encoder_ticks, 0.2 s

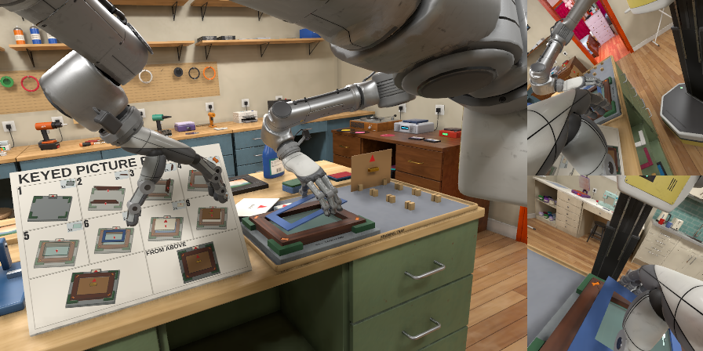R joints 74 30 -76 83 118 -98 -92, 527 -71 937, -12 -20 -97, -96 28 6, 104, tips 8 -17 128, 25 122 129, 7 120 131, -11 122 126. L joints 72 100 -79 124 133 -57 -69, 447 365 1068, 0 0 -100, 5 100 0, 104, tips 7 24 126, 25 -126 126, 7 -127 126, -11 -127 123. Torso joints 797. Base. Camera -61 605 1266, 74 -61 -26, -65 -76 -7
2890,2384,1178,2997,3395,937,1003,104,8,-17,128,25,122,129,7,120,131,-11,122,126,2871,3183,1152,3455,3565,1403,1261,104,7,24,126,25,-126,126,7,-127,126,-11,-127,123,797,0,0,2048

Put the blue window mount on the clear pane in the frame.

2885,2379,1176,2988,3390,937,998,104,6,1,132,24,110,133,7,115,132,-11,119,127,2871,3183,1152,3455,3565,1403,1261,103,7,25,126,25,-126,126,7,-127,126,-11,-128,122,797,0,0,2048
